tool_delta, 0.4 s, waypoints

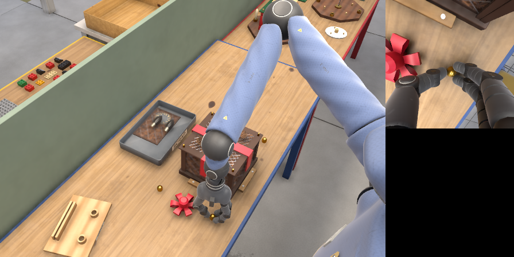R 92 1136 686, 1 100 -1, 98 -1 -21, 11, tips 0 -17 176, 15 16 178, -15 17 178. Base. Camera 1161, 2 72 70, 100 -2 0

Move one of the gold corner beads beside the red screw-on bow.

R500500490500500500489t500509496i500494497m500493497 B500500500
